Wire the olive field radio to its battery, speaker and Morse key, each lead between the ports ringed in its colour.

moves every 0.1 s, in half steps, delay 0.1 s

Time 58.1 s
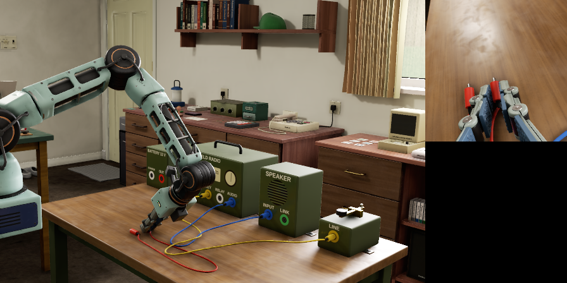C511 R462628603451567555575500567012e445517594

hold
R500494500
R500486500500504500500
R500468506500512500500
R501454515500522500500
R502446530500530500500
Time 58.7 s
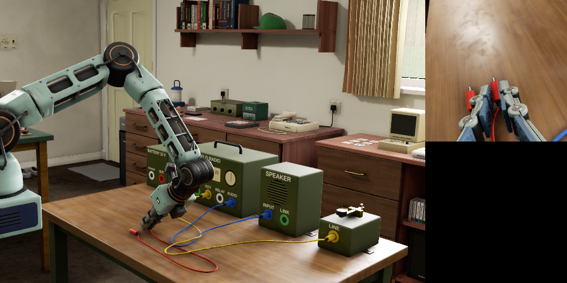C511 R462625603453568557577500563012e443514594

R503452544499532502500e457448508
R504468554499534502500e455458513
R503482563500536500500e454464515
R505492563500536500500
R506498561500536500500
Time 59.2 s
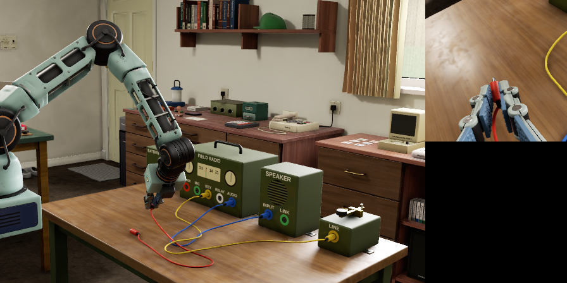C511 R463614615473568568593500537012e432500596

R505500563503536499500
R505500563501536498500
R507500564500536500500
R507500564500536500500
R506500561501536498500e443484522
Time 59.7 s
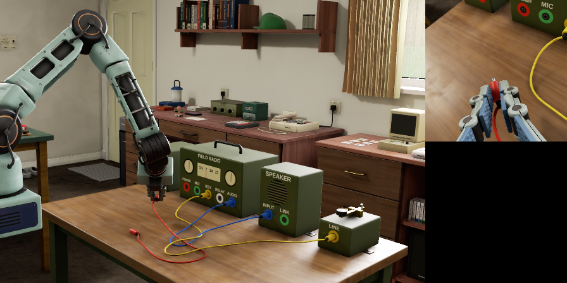C511 R465614633497567574600500503012e420494599

R506500561499536497500
R505500563500536500500
R507500564500536500500
R507498564501538498500
R506498561501536498500
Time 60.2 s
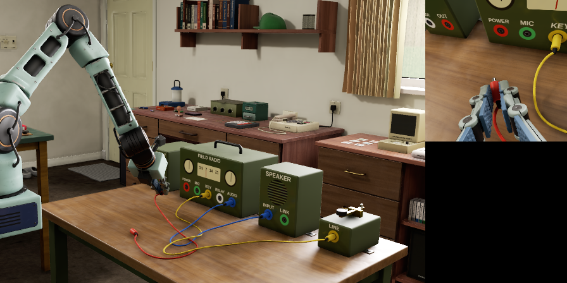C511 R466614650522568570595501470012e406491604

R509500563501536498500
R516504563499536497500e437522535
R520510562500536500500e428540546
R525514556501534498500e429554551
R527514544501528498500e441556545
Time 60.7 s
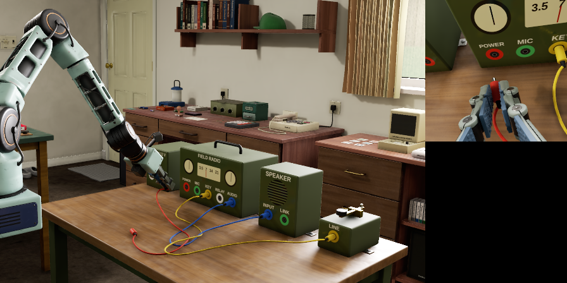C511 R469615666544568559580501440012e390495612

R523512530501522498500e458548534
R517508517501512498500e475534521
R510504508e485520512
Re494508504
hold
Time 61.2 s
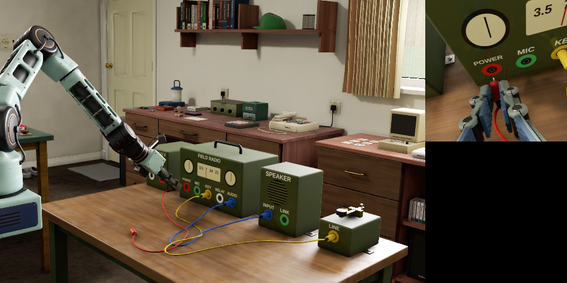C511 R473618673554567551569500427012e380506620

hold
R500502500500502500500
R501502503500504500500
R504500506497504501500e492508505
R507500509497504501500
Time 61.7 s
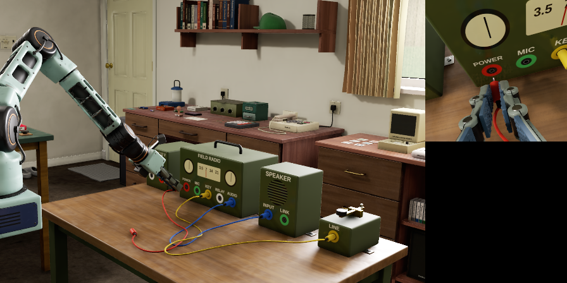C511 R474619674554568550567500426012e380506620

R510500512
R513502511e502512505
R513500511e501510504
R510498512e502510505
R512498513e503506503
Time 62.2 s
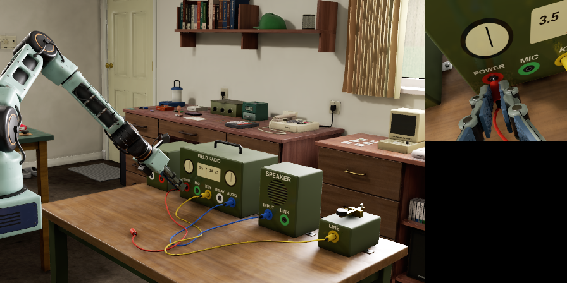C511 R477619677555568548566500425012e380509622

R514498514e505510504
R514498516e504510506
R515498516e504510506
R515498516
R515498516
